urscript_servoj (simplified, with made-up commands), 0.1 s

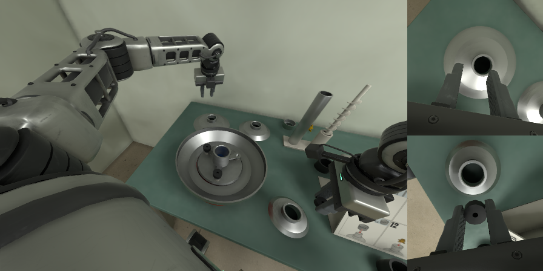R joints 81 40 -83 118 -96 94 -19, 369 -122 144, 0 -1 -100, 99 12 0, 26. L joints 98 47 -100 74 -103 81 73, 585 363 191, 25 24 -94, 70 -71 1, 32. Torso joints 338. Base. Head 35 45. Camera 107 47 494, 58 41 -71, 57 -82 0
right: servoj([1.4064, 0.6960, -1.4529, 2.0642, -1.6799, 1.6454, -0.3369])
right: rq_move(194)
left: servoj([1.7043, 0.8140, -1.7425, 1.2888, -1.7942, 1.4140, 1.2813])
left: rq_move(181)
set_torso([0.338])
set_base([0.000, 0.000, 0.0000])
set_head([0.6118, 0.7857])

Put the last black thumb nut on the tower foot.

right: servoj([1.4644, 0.5187, -1.4382, 1.9591, -1.6320, 1.6818, -0.7204])
right: rq_move(253)
